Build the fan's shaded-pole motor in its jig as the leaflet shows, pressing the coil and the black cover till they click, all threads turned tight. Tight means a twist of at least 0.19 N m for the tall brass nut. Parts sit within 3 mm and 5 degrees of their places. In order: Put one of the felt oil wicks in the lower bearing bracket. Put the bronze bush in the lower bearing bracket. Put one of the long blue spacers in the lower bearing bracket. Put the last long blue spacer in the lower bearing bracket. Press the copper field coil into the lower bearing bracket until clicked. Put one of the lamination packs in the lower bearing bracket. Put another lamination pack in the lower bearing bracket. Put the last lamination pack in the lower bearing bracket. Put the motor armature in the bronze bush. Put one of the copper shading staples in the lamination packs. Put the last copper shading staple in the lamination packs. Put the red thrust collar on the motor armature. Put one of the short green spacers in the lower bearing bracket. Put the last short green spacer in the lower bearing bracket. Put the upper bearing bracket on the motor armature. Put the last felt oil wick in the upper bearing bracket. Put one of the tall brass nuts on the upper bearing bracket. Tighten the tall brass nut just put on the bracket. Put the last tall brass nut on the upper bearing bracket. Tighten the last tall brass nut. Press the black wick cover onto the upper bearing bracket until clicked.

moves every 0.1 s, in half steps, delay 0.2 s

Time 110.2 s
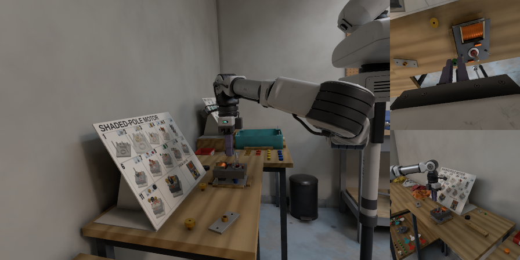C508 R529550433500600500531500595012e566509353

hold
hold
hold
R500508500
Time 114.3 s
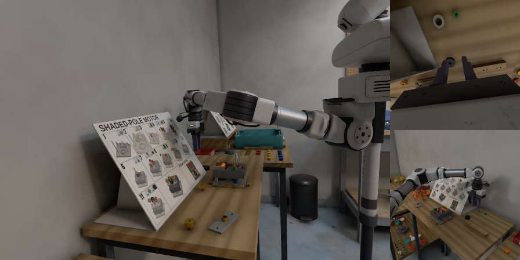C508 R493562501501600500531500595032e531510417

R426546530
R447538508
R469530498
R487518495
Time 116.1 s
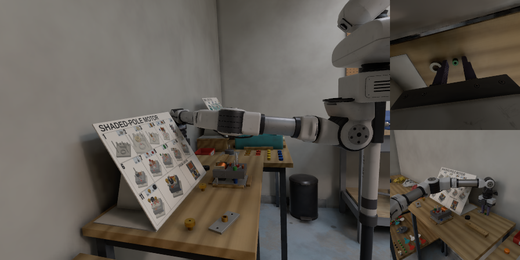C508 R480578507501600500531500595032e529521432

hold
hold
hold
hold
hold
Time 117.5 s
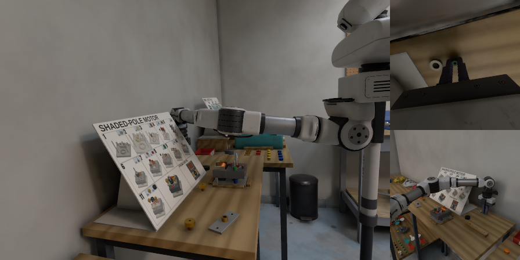C508 R482575506501600500531500595013e529518428

R603464435
R607470425
R607472420
R600474414e535468397
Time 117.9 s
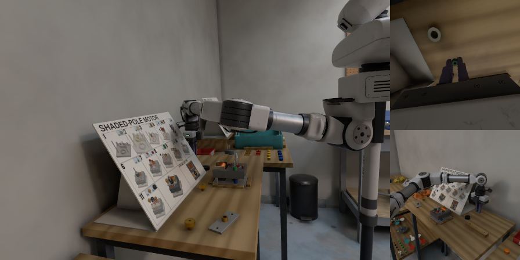C508 R500567495500600500531500595013e532512408

R596470410
R585464401499500498500
R575460397
R561456396
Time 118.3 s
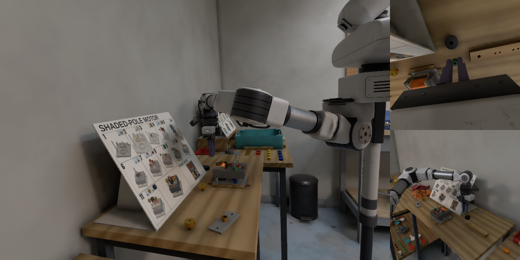C508 R519561478500600500531500595013e540506387

R552454400
R544464417
R540480437
R530500463
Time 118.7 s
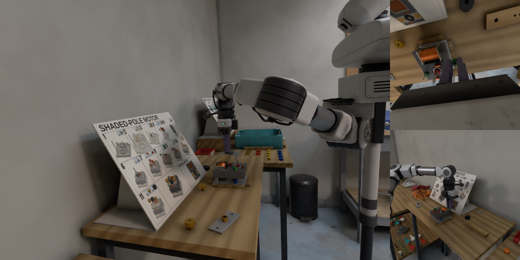C508 R532552456501600501531499595013e552504369

R517510484
R507512495
hold
hold
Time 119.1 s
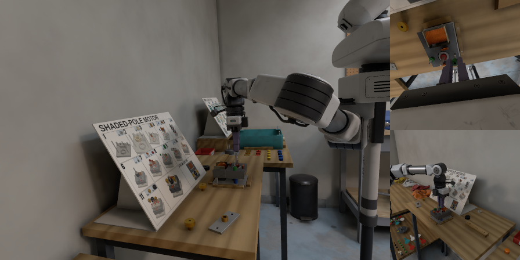C508 R536552451501600500531499595013e555505364

hold
R498508501
R500516500
R501520502
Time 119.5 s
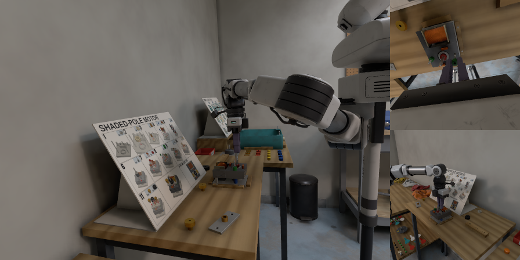C508 R536553451501600500531500595013e555505364

R500520500
R500530500
R500540500
R500538500
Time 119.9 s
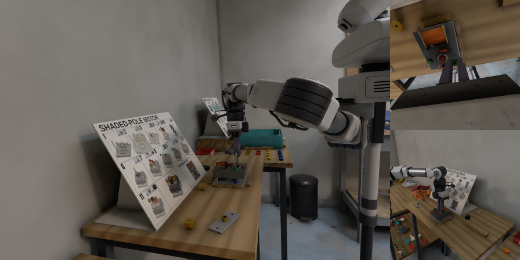C508 R537558451501600500531500595013e555507363

R500526500
R500514500
hold
hold
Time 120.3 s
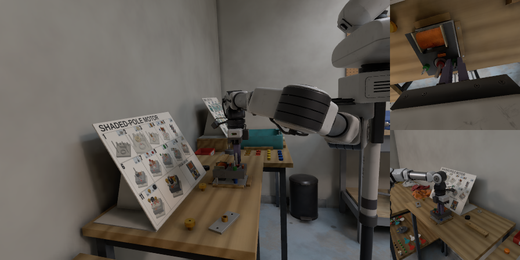C508 R537563451501600500531499595013e554510363

hold
R500500500500500500510
R500500500500500500508
hold
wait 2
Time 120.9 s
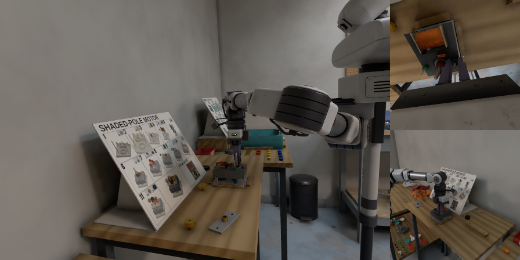C508 R537564451501600500531499595023e554510363

hold
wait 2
R500476500e505482502
R500450500500498500500
R499416498500488500500
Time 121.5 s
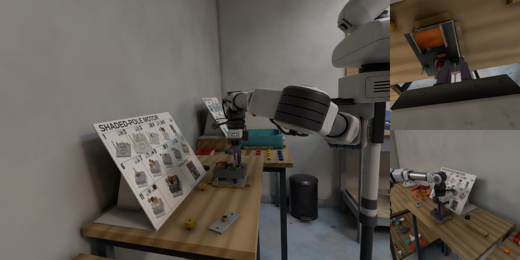C508 R537564451501600500531499595021e554509363

R498400496500474500532
R494406481500462500500
R491430460500454500500
R481468427500442500500e564476457
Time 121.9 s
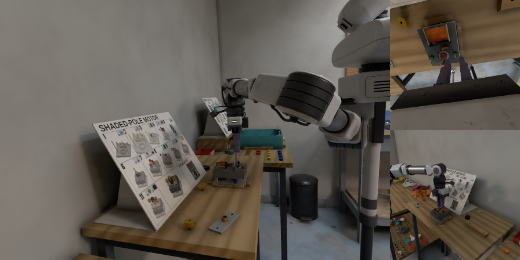C508 R536545450501600500516500599023e558500364

R472502403500428500500e577490442
R467534386500414500500e585502436
R464554378500408500500e585510441
R460562375500410500500e565540445
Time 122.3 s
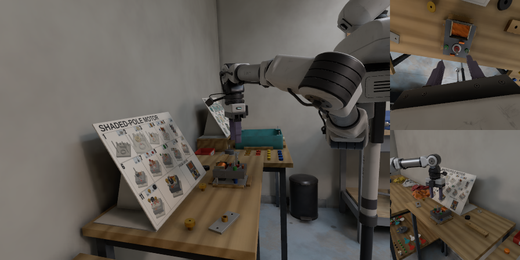C508 R532542436501600501477499597053e572498353

R457564377498420501500e554556448
R457562377498444501500
R457560377498468501500
R459556376500486500500e547528473
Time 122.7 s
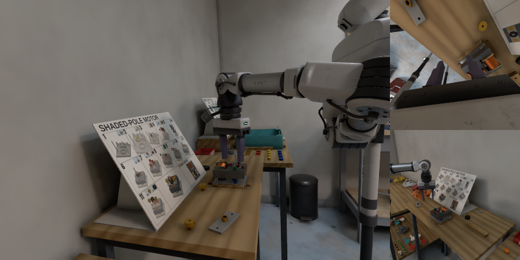C508 R523556408501600501425500566053e585506343

R460554380e540524478
R468544392e530520484
R475534413e520524487
R484528444
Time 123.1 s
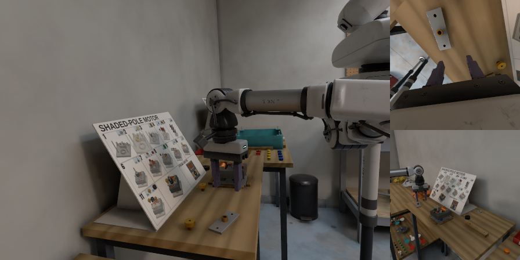C508 R516566385501600501420500560053e593512338

R491522469
R497514488
hold
hold
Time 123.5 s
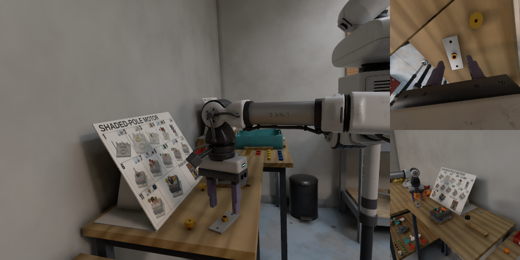C508 R513571377501600501421500561053e594515337

hold
hold
R500516500
R500532500
R500538500
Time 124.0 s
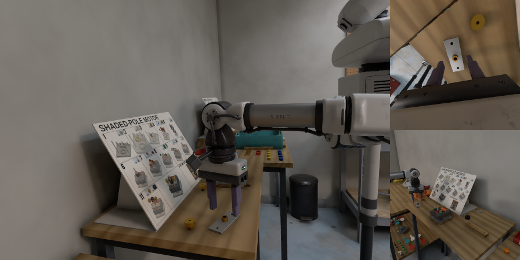C508 R513572377501600501421500561053e594516337

R500530500
R500518500
R500508500
hold
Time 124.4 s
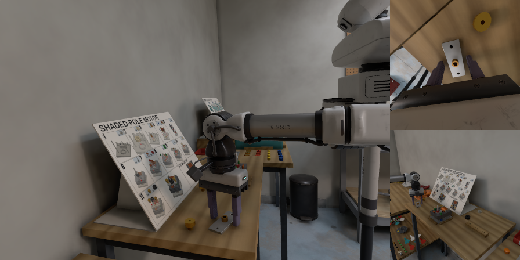C508 R513578377501600501421500561053e594519336

hold
R500500500500500500476
hold
hold
hold
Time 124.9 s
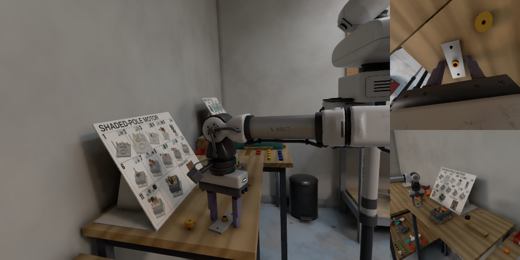C508 R513578377501600501421500561046e594519336

hold
hold
R500500500500500500492
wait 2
R502478505500498500500
R504454514500496500500
R512426538498494501500
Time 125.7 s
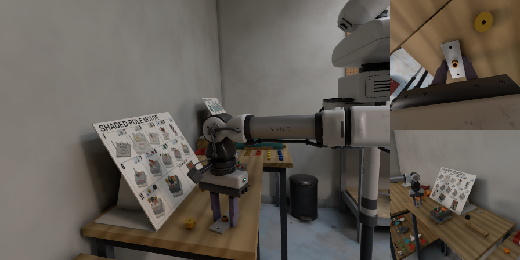C508 R514577377501600501420500561035e594518336

R520414565500490500500
R528414593500486500500
R532424608500484500500
R535438618500482500500
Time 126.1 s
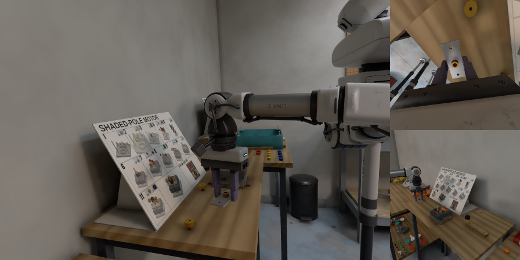C508 R517561388500600500417500555035e593509339

R537448624502480499500e455464531
R539456627502480499500e443478534
R539464629502480499500e427492539
R539472627502482499500e422492545
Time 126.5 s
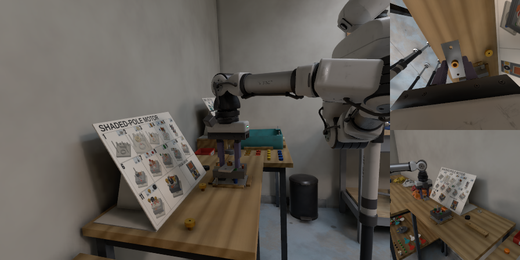C508 R524550412500600500410500544035e584501345

R536480622502484499500e427484552
R531492604500488500500e428496549
R526502583500492500500e436508543
R513514549e460512524
